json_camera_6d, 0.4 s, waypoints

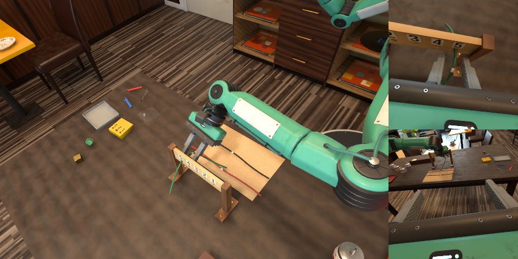R 327 -584 1006, -53 77 -34, -82 -37 44, 110. L -13 77 756, -47 82 31, -69 -57 45, 30. Camera 1511, -11 -65 -76
{"right": {"position": [0.327, -0.584, 1.006], "rotation": [-0.212, -0.512, -0.833, -0.818, -0.374, 0.438], "gripper": 0.110}, "left": {"position": [-0.013, 0.077, 0.756], "rotation": [-0.546, 0.007, -0.838, -0.692, -0.568, 0.446], "gripper": 0.030}}

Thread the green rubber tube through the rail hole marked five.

{"right": {"position": [0.327, -0.584, 1.005], "rotation": [-0.211, -0.512, -0.833, -0.818, -0.374, 0.437], "gripper": 0.110}, "left": {"position": [0.007, 0.032, 0.739], "rotation": [-0.521, -0.026, -0.853, -0.695, -0.568, 0.442], "gripper": 0.044}}
